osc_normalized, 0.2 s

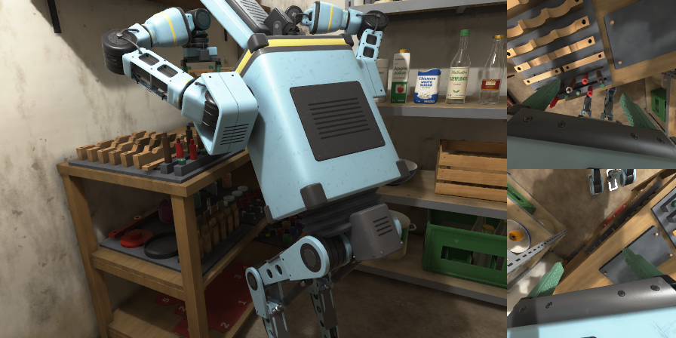R 374 -216 1114, 0 0 -100, 0 100 0, 110. L 400 164 1098, 0 0 -100, 0 -100 0, 110. Base. Camera -741 610 1172, 83 -46 -32, -50 -87 -4

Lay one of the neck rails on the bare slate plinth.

[0.000, 0.000, 0.000, 0.000, 0.000, 0.000, -1.00, 0.000, 0.000, 0.000, 0.000, 0.000, 0.000, -1.00, 0.000, 0.000, 0.000]
